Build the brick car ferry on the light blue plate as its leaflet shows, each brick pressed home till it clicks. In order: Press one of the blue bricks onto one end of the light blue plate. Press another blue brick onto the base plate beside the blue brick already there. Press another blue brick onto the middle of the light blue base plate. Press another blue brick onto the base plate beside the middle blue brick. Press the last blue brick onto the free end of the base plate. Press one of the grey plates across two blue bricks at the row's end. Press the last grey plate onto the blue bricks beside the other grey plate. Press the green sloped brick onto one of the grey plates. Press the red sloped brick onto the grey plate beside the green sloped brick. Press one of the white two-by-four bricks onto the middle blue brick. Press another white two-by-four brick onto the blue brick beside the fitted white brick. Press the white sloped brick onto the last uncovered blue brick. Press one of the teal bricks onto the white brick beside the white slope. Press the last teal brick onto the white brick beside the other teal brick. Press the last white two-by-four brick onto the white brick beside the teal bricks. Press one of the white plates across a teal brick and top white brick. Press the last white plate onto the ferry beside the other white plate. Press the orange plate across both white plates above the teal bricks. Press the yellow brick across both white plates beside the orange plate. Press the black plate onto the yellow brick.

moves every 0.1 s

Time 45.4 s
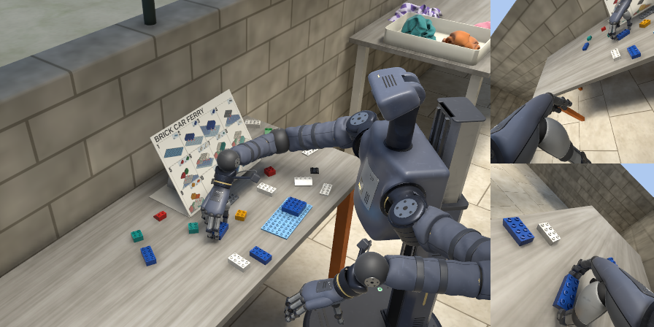C535 R479789573500600500461499408061t515509624i524585625m507585625r490540566l479539559e530761659 L541754457500600500597500475096t515512623i521394624m504394625r487393622l472396602e643707441

Rt500507500i500497500m500498500
R500498500t501526497i499489499m499490498r500501498l500500498
R500496500t503543489i498481497m499483495r500500497
R500489500t504547486i498477496m499479494l501500497
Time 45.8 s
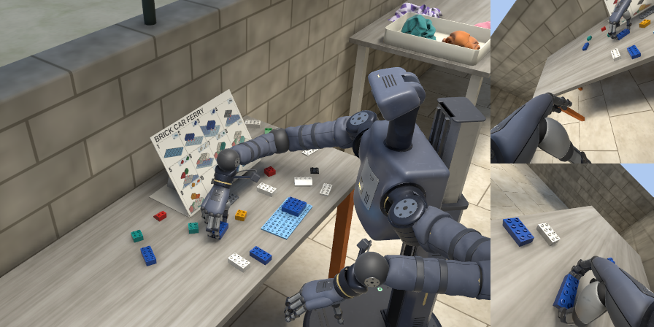C535 R479789573500600500461500408058t515511624i524583625m506584625r490540564l479539558e530761659 L541754457500600500597500475096t515512623i521394624m504394625r487393622l472396602e643707441

R502483501500499500500t505548485i498474496m499476494r500500497
R511480504500493500500i498474495m500476493r500500497l501501497
R521481507500486500500
R531485511500479500500r500500497l500500498
